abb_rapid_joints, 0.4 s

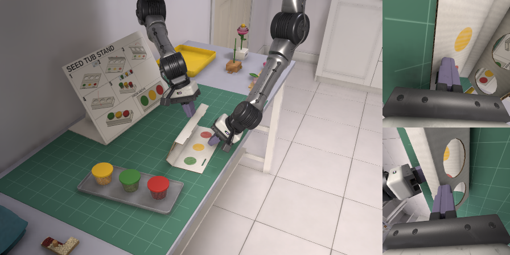R joints -6 9 -29 90 22 -68 34, 318 -62 114, 7 35 -94, -16 -92 -35, 0. L joints 12 3 -36 44 64 -52 -16, 333 21 16, -12 -64 -76, -13 -75 65, 0. Torso joints 627. Base. Camera 1368 145 784, -81 -16 -57, -20 98 1
T_ROB_R: MoveAbsJ [-5.8,8.6,-29.2,89.9,21.6,-67.9,34.4], vmax, fine, tool0;
T_ROB_R: g_MoveTo 0.0;
T_ROB_L: MoveAbsJ [11.5,3.1,-35.8,43.9,63.8,-51.9,-15.6], vmax, fine, tool0;
T_ROB_L: g_MoveTo 0.0;
Set_torso [627.3];
Set_base [0.0,0.0,0.0];

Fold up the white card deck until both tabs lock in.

T_ROB_R: MoveAbsJ [-3.8,4.6,-29.9,82.2,26.3,-60.1,30.3], vmax, fine, tool0;
T_ROB_R: g_MoveTo 0.2;
T_ROB_L: MoveAbsJ [11.9,2.5,-35.8,42.1,63.8,-50.9,-16.6], vmax, fine, tool0;
T_ROB_L: g_MoveTo 0.5;
Set_torso [626.4];
Set_base [-0.3,0.1,0.0];
